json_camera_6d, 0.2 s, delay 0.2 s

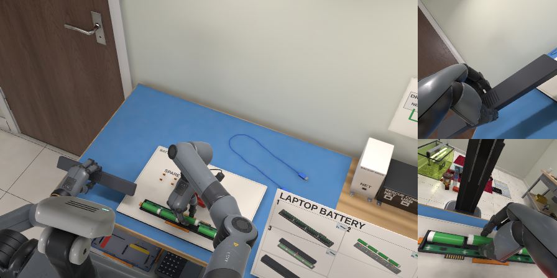R -67 249 1543, 13 73 68, -70 55 -46, 5, tips 16 31 124, 25 59 125, 6 45 63, -14 43 57. L -376 122 1609, 29 -5 96, -29 95 14, 33, tips 17 -22 123, 26 -72 125, 6 -72 125, -14 -42 57. Base. Camera 1409, 2 -63 -78
{"right": {"position": [-0.067, 0.249, 1.543], "rotation": [0.704, 0.410, -0.580, -0.698, 0.553, -0.455], "gripper": 0.005, "thumb": [0.016, 0.031, 0.124], "index": [0.025, 0.059, 0.125], "middle": [0.006, 0.045, 0.063], "ring": [-0.014, 0.043, 0.057]}, "left": {"position": [-0.376, 0.122, 1.609], "rotation": [0.911, 0.320, -0.259, -0.293, 0.946, 0.139], "gripper": 0.033, "thumb": [0.017, -0.022, 0.123], "index": [0.026, -0.072, 0.125], "middle": [0.006, -0.072, 0.125], "ring": [-0.014, -0.042, 0.057]}, "base": [0.000, 0.000, 0.000]}

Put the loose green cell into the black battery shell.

{"right": {"position": [-0.067, 0.255, 1.546], "rotation": [0.703, 0.402, -0.587, -0.697, 0.557, -0.452], "gripper": 0.000, "thumb": [0.019, 0.043, 0.121], "index": [0.024, 0.049, 0.121], "middle": [0.006, 0.045, 0.063], "ring": [-0.013, 0.043, 0.057]}, "left": {"position": [-0.376, 0.122, 1.609], "rotation": [0.911, 0.320, -0.259, -0.293, 0.946, 0.140], "gripper": 0.019, "thumb": [0.022, -0.061, 0.108], "index": [0.024, -0.051, 0.119], "middle": [0.006, -0.052, 0.117], "ring": [-0.013, -0.042, 0.057]}, "base": [0.000, 0.000, 0.000]}
